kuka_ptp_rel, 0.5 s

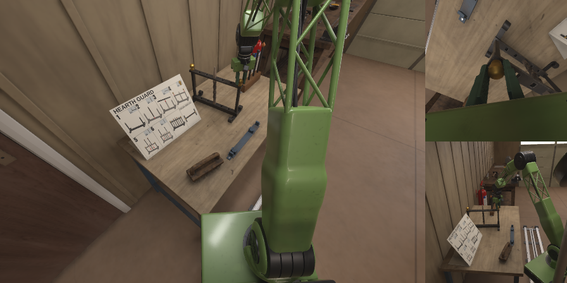R joints 1 32 104 0 45 167, 819 -10 980, 0 0 -100, -22 98 0, 28. Torso joints 573. Base. Camera 15 190 1487, 62 -4 -78, -6 -100 0

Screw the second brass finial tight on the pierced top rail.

PTP_REL {A1 -0.03, A2 0.00, A3 0.02, A4 -0.01, A5 -0.01, A6 1.13}
GRIP(39.9)
